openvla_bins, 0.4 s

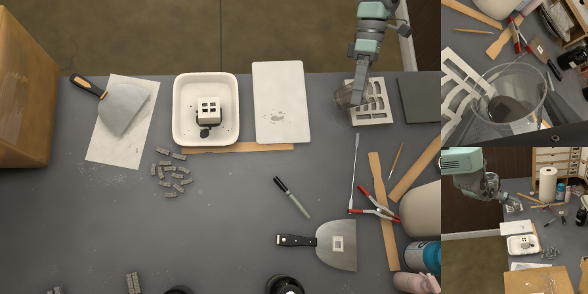R 353 -123 956, -10 96 25, -45 18 -87, 69. Camera 981, -1 -27 -96

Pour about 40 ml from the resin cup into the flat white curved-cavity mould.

130 133 134 132 90 118 156
